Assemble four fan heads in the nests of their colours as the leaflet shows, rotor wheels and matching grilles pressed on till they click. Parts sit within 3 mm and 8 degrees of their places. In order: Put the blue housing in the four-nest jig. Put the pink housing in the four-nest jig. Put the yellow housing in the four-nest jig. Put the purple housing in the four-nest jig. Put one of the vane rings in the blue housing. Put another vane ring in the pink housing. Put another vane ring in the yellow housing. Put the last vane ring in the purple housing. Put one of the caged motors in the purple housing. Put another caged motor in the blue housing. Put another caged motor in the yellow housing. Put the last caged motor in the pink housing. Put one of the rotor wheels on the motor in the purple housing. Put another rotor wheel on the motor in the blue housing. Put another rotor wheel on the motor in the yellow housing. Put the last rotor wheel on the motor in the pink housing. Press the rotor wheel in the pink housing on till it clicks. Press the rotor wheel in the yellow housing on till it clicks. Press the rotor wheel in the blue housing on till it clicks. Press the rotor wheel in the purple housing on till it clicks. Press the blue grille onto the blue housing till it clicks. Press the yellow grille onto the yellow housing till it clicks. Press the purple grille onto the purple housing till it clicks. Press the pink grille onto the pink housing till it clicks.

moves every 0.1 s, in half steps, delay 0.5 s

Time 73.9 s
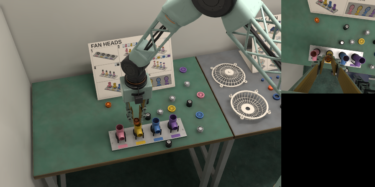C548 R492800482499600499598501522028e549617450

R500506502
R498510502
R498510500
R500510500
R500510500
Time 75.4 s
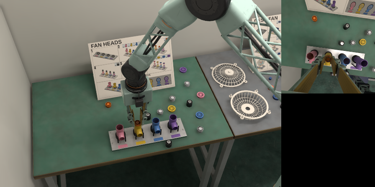C548 R492806483500600500598500522028e546621451

hold
hold
R500496502
R497486505
R483480519
R464484540
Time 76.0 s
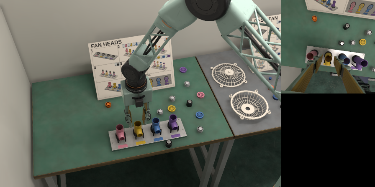C548 R492806483500600500598500522053e546621451

R444494564
R430504580
R423512590
R422520592
R423526588
R423530586
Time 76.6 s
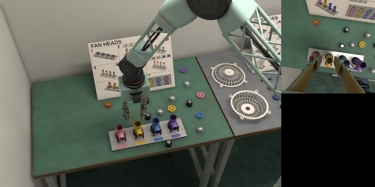C548 R487802489500600500598500522053e546623454

R430536580
R442540568
R456542552
R473544531
R486540514
